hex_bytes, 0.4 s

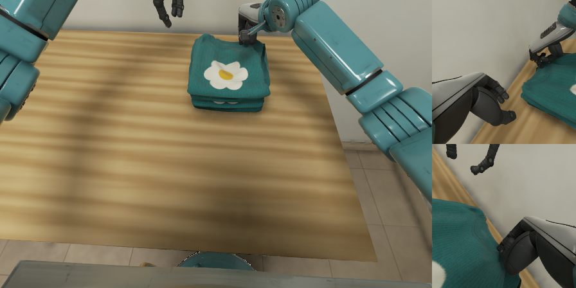R 77 344 549, -11 96 26, -30 -28 91, 0, tips 21 44 80, 17 48 125, 7 44 75. L -109 264 528, 8 100 3, -42 6 -90, 30, tips 15 -24 125, 21 -69 126, 4 -69 126. Base. Camera 1221, 0 86 51, 100 0 0

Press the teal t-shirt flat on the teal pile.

7D882B81C800800800FFF8008008008027F37FC800800800800800800800800800AE4800800800800800800800800800800800800
